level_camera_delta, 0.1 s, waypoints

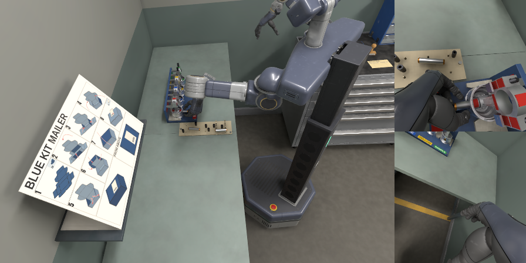R 353 832 1421, 25 97 -7, -93 26 27, 96, tips 15 -12 123, 21 106 124, 4 106 125, -13 107 122, -28 104 102. L -165 1035 1018, -65 68 34, -3 -47 88, 12, tips 15 -28 124, 15 -66 126, 7 -44 70, -10 -40 63, -22 -40 57. Base. Camera 1074, -7 77 64, 100 9 0

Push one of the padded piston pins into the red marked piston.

R500500500500500500500 L524495505500502500501t500500500i499501500m500500502r500500502l500500501 B500500500
